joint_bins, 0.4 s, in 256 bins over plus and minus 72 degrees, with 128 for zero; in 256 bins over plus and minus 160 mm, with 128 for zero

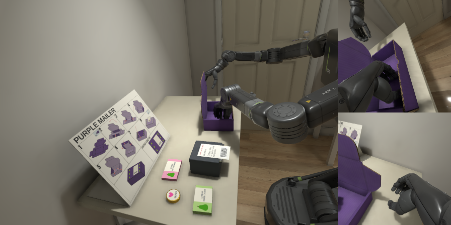R joints 66 45 -56 82 75 -52 31, 624 -195 945, 2 48 -88, 99 10 7, 26, tips 15 26 124, 21 67 125, 4 67 125, -12 68 121, -27 70 109. L joints 73 34 -80 93 76 -52 -14, 507 42 848, 8 3 -100, -35 94 0, 36, tips 15 -21 124, 21 -72 126, 4 -72 126, -12 -73 122, -28 -75 109. Torso joints 274. Base. Camera 409 942 1382, 37 -81 -45, -93 -34 -14

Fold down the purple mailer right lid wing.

129 126 127 129 124 128 133 69 128 128 128 128 128 128 128 128 128 128 128 128 128 128 128 127 128 128 127 128 129 127 96 128 128 128 128 128 128 128 128 128 128 128 128 128 128 128 128 128 128 128
